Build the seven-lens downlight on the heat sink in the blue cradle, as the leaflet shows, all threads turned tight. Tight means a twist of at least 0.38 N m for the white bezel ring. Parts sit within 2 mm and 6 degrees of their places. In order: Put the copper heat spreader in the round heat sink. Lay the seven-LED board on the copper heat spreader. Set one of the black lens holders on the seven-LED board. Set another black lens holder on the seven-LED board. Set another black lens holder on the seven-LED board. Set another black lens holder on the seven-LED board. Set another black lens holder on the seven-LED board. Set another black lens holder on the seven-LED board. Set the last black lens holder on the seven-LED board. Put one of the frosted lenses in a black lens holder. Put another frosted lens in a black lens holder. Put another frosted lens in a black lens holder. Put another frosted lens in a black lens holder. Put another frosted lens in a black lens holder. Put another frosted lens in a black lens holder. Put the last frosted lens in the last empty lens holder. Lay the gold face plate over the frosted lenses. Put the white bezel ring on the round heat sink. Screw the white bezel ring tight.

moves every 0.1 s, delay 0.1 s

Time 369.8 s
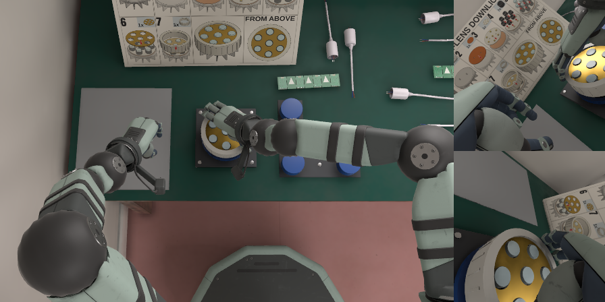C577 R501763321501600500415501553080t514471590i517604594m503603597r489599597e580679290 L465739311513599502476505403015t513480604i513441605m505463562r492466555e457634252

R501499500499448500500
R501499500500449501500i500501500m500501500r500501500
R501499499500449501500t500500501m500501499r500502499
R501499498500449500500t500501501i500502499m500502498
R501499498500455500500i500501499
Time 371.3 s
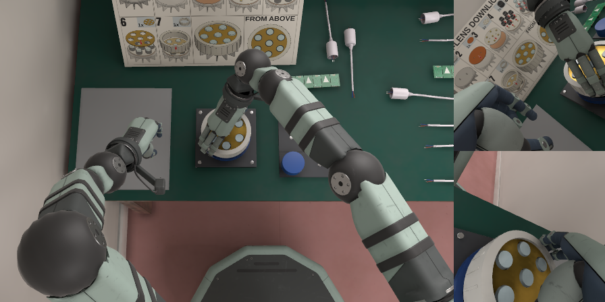C577 R501763322500600501438500421080t513474593i518601596m503602597r490599597e556697285 L466739311513599502475505403015t513480604i513441605m505463562r492466555e457634252

R501500498500514500500i500497502e517484508
R502500498500524500500t500503501
R501499498500529501500t501503502i499495503m500499501r500499500
R500499498500536501500i499494503m500498501r500498501
R500499498500544501500t501500501i499492504r500497501
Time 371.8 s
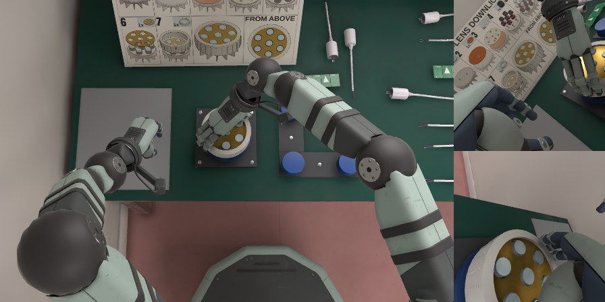C577 R501763322501600500411501454080t513478596i518601597m503601598r490598598e567683288 L466739311513599502475505403015t513480604i513441605m505463562r492466555e457634253

R501499498500548501500
R501500498500550501500t500502501i499492504m501498501
R501500498501550501500
R501500499501551501500t501503501i499491504m500497501
R501500499500551501500
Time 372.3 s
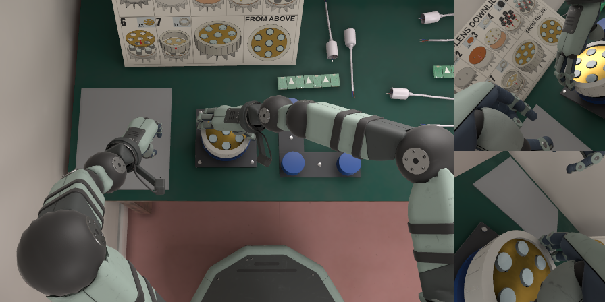C577 R501763322500600500409500542080t512478597i518601597m503600598r489597598e575672288 L465739311513599502476505403015t513480604i513441605m505463562r492466555e457634252

R501500499500550500500e479499495
R501500499501550500500t501501500i498492503r501497501
R501500499501551500500t499501501i498493503
R500499499501550501500t499500500i499497501m500499500r500499500e460522492
R500499499501548500500t499500500i501500500m500501500r500501500e464538494
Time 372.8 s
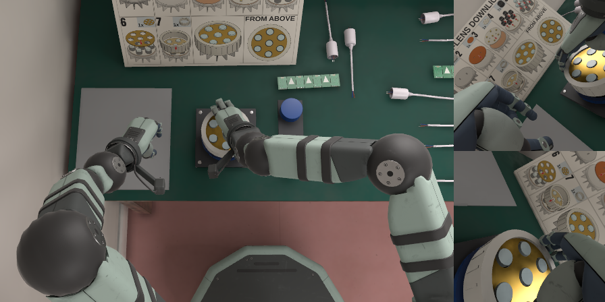C577 R501763322500600499476500597080t513478597i518601597m503600598r489596598e560674284 L465739311513599502476505403015t513480604i513441605m505463562r492466555e457634252

R502500499501538500500t500500499i500501499m500501499r500501499e472539495
R503501498501521499500t500499499m500501499r500501499e483527496
R503501498500496499500i499501500m500501499r500501499
R502501499500471499500t500497498i499502499m500502498r500503499
R502500500500455500500t500494496i500505496m500506496r500507495
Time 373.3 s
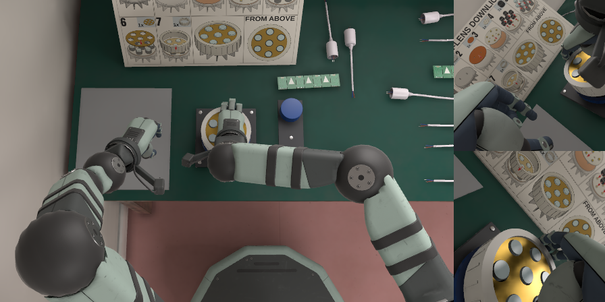C577 R501763322501600500492500600080t513476595i518604595m503602597r489599597e559683285 L465739311513599502475505403015t513480604i513441605m505463562r492466555e457634253

R501500499500450500500t500495495i500505495r500508494
R501500499500449500500t499496495i500503497m500503498r500507494
R500499498499448500500t499499499i500500499r500504497
R500499499499448500500i500499501
R500499499500448500500i500499501
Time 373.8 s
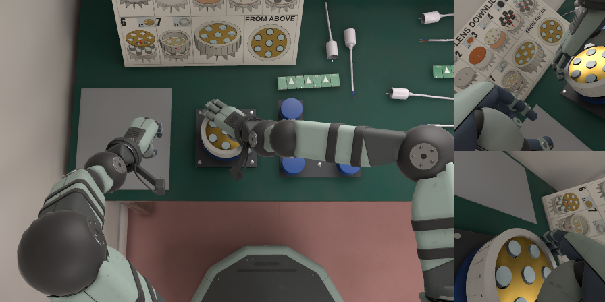C577 R501763321501600500417501555080t513471591i518608591m503607594r489608590e580679290 L465739311513599502476505403015t513480604i513441605m505463562r492466555e457634252

R500499499500448501500
R501499500500448501500
R501499500499449500500
R500499499499449500500
R500499498500454500500
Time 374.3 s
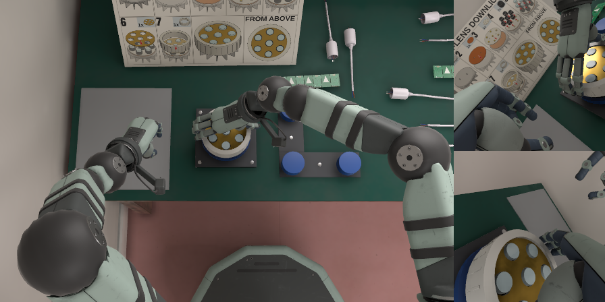C577 R501763322500600500406500465080t513471591i518607592m503607594r489608590e572683290 L465739311513599502476505403015t513480604i513441605m505463562r492466555e457634252

R501499498500463500500
R502499498500470500500
R501499498499474500500i500498502m500498502r500498502
R501499497500483500500i500494504m500495504r500494504
R501499497500493499500i500491506m500492506r500491506e490519494
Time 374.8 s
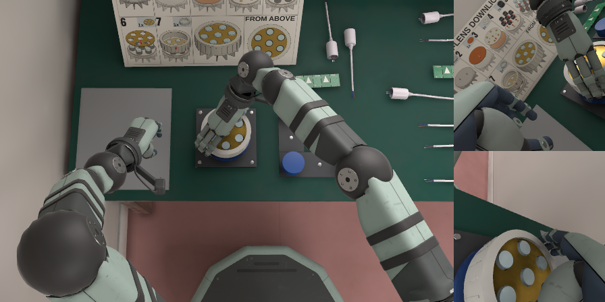C577 R500763322500600500437500422080t513471591i518605594m503605595r489606592e556697285 L465739311513599502476505403015t513480604i513441605m505463562r492466555e457634252

Ri500490507m500490507r500489507
R503499497500500500500t500503502i500501500m500500499r500496503
Rt500506505i500500499m500502498r500499501
Rt500506504i500499499
Rt500505503i500496502m500499500r500499501
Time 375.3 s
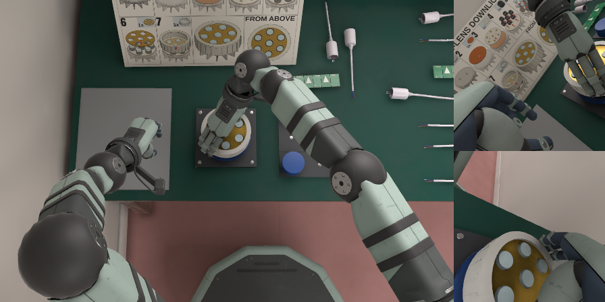C577 R501763322500600500438500421080t512474594i517601596m503601598r489598598e556698285 L466739311513599502476505403015t513480604i513441605m505463562r492466555e457634252

R501500498500503500500i500496502
R501500498500513500500t500503502
R501500498500523500500i500496502
R502499498500528501500t501502502
R501499499500535501500t502502501i499496502r500499500e525470506
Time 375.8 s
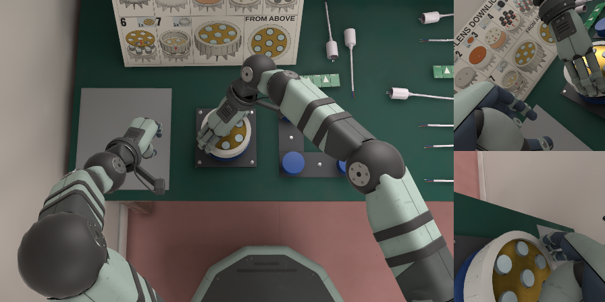C577 R501763322501600501419501441080t511476595i518600597m503600598r489597598e564687288 L466739311513599502476505403015t513480604i513441605m505463562r492466555e457634252

R501500499500543501500i499494503m500499501
R501499499500549501500
R501499498500550501500t501502501i499491504m500497501
R501499499500551501500
R502500499501551501500t502503502i499490504m500497501r500498501
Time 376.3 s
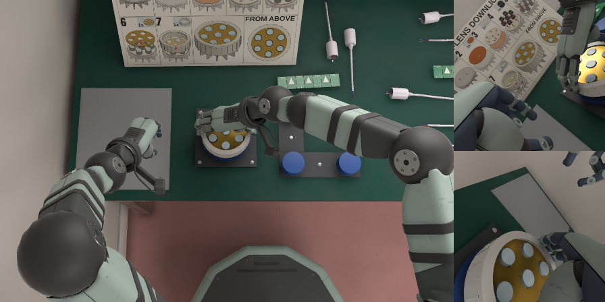C577 R501763322501600500402501522080t512477596i518600597m503599599r489597598e575673288 L465739311513599502476505403015t513480604i513441605m505463562r492466555e457634252

R502500499501551501500
R502500499501551500500t501504502i499488505m500496502r500497501e481498495
R501500499500551500500
R501500498501550501500t498504502
R501500498501549501500t499501501i499494503m500498501r500499501e464523494
